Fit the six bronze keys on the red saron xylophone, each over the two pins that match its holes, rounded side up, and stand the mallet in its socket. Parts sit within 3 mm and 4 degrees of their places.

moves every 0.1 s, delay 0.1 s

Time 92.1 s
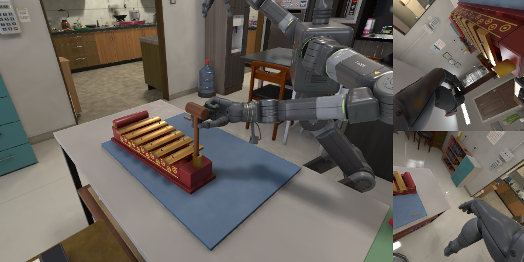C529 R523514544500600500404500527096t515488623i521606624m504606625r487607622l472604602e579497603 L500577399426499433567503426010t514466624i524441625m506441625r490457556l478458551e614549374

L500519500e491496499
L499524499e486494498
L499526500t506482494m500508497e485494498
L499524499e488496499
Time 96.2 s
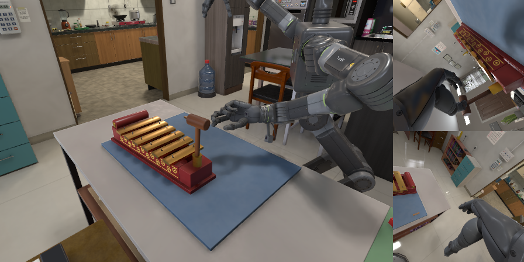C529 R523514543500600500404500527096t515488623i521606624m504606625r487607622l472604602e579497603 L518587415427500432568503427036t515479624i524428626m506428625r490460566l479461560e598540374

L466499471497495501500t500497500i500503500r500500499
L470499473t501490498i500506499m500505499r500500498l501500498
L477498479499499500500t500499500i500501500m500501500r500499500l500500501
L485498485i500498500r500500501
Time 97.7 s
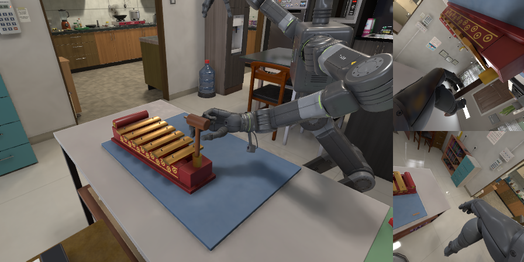C529 R523514543500600500404500527096t515488623i521606624m504606625r487607622l472604602e579497603 L501586399431496428572501431028t515474624i524432625m506432625r490460566l478460560e597540374

Lt500494500i500505500m500506500
L500500501t500489500i500510500m500511500
Lt500496500i500504500m500503500
Lt501493498i499503499m500503498r500500499l501500499
Lt501486496i499505498m500506497r500500497l501500497
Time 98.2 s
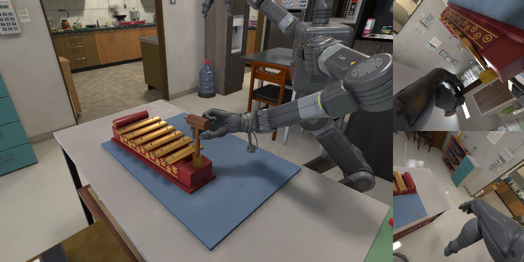C529 R523514543500600500404500527096t515488623i521606624m504606625r487607622l472604602e579497603 L501587399431496428572501431014t515467624i523438625m506438625r490460566l479461560e597540374

Lt502479493i499510497m500511496
Lr500500497l501500497
Lr500500497
L501499501500504500500i498509497r500500497l500500498
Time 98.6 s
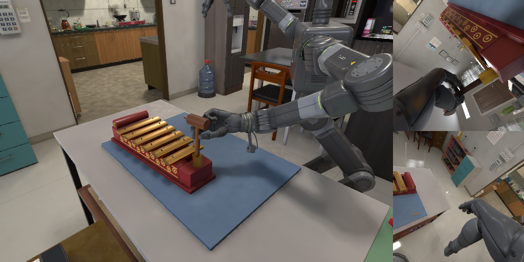C529 R523514543500600500404500527096t515488623i521606624m504606625r487607622l472604602e579497603 L501587399431496428572501431010t515464624i524440625m507440625r490460562l479460556e597540374

L502499500500508500500r500500497l500500498
L502499499500510500500r500500497l500500498
L502499499499509500500e517498499
L501499500499506500500m499510495r500499498l500499498
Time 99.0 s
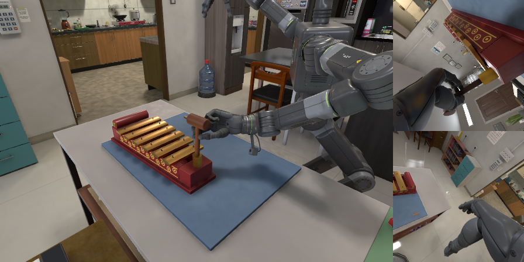C529 R523514543500600500404500527096t515488623i521606624m504606625r487607622l472604602e579497603 L501587399423496436564501423010t515464624i523440625m507440625r491460559l479460553e602538373

L500499501500503500500
hold
Lr499499499l500499499
hold
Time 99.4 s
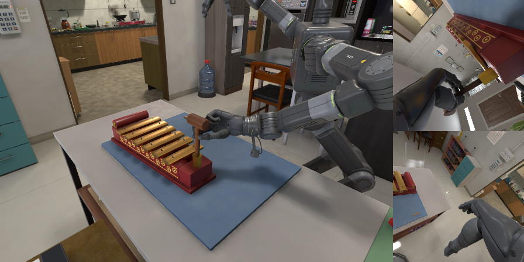C529 R523514543500600500404500527096t515488623i521606624m504606625r487607622l472604602e579497603 L501587399422496438562501422010t515464624i523440625m507440625r490459557l479459552e604539373

Lt501490497i500504499m499505498
L501500501t500499500i500501500m500501500r501501501l500501501
Lt500501500i500499500m500499500
L500500501t500501500i500498500m500499500
Lt500502500i500498500m500498500
Lt500502500i500497500m500497500
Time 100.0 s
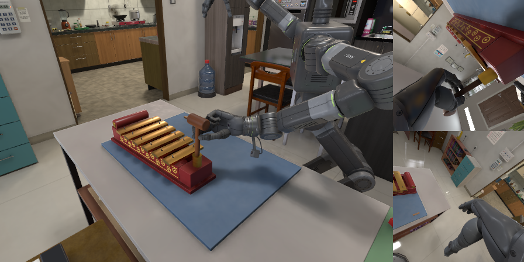C529 R523514543500600500404500527096t515488623i521606624m504606625r487607622l472604602e579497603 L501587399422496438562501422015t515467624i523437625m507438625r491460558l478460552e604539373

Lt500509500i500492500m500492500r500501502l500500502
Lt500510500i500491500m500491500r499499504
L504499504t500508500i500494500r499499505l501501505
L511499509r500501503
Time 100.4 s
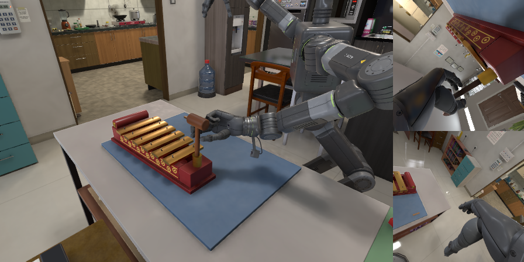C529 R523514543500600500404500527096t515488623i521606624m504606625r487607622l472604602e579497603 L501587399422496438562501422033t515477624i523429625m507429625r490459561l478460555e604539373

L520500517i500499500r500501503l501501504
L529500525r500500502l500500502
L534500529r500500502
L534501528r500500502l500500501
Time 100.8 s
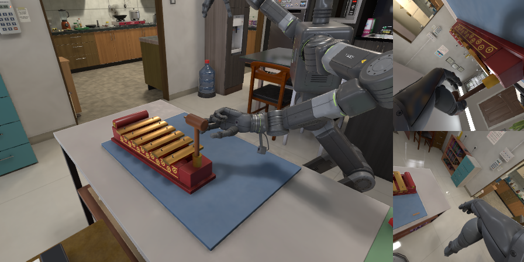C529 R523514543500600500404500527096t515488623i521606624m504606625r487607622l472604602e579497603 L510587406422496438562501422035t514478624i523428625m507428625r490460564l479461559e605538373

L527501522
L519500516
L511499510
Lt501501500
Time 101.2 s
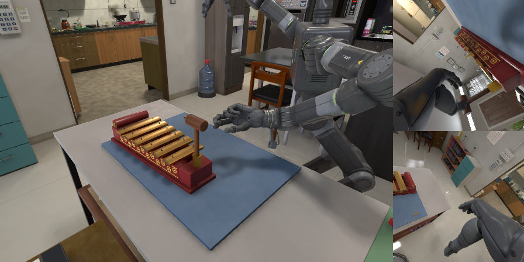C529 R523514543500600500404500527096t515488623i521606624m504606625r487607622l472604602e579497603 L520588414422496438562501422035t514478624i523428625m507428625r490460566l479461560e604537373

hold
hold
hold
hold
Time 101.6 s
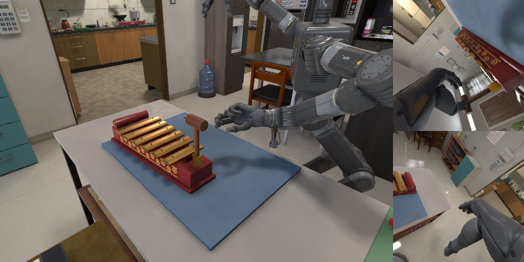C529 R523514543500600500404500527096t515488623i521606624m504606625r487607622l472604602e579497603 L521588414422496438562501422036t515479624i523428625m507428625r490460566l479461560e603537373

L499500501
hold
hold
hold
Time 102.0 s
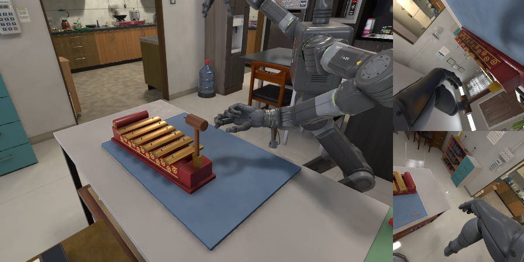C529 R523514543500600500404500527096t515488623i521606624m504606625r487607622l472604602e579497603 L520588414422496438562501422036t515479624i523428625m507428625r490460566l479461560e603538373

hold
hold
hold
hold
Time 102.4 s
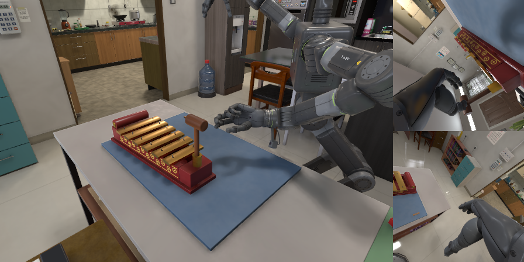C529 R523514543500600500404500527096t515488623i521606624m504606625r487607622l472604602e579497603 L520588414422496438562501422036t515479624i523428625m507428625r490460566l479461560e603538373

hold
hold
hold
hold
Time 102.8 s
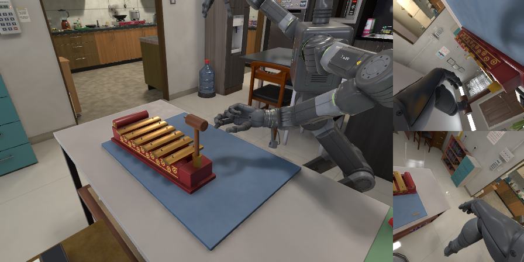C529 R523514543500600500404500527096t515488623i521606624m504606625r487607622l472604602e579497603 L520588414422496438562501422036t515479624i523428625m507428625r490460566l479461560e603538373

done
